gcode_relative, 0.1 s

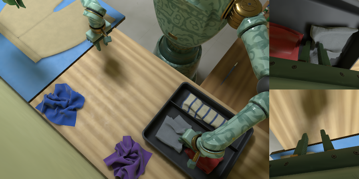R 489 -197 102, 0 2 -100, 100 -4 0, 34. L 587 367 22, -1 -33 -95, 0 -95 33, 20. Base. Camera 856 304 933, -32 -26 -91, -65 76 1

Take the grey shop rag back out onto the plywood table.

T2 G91 G1 X0.2 Y-0.7 Z5.7 A2.6 B0.1 C0.0 S20.0
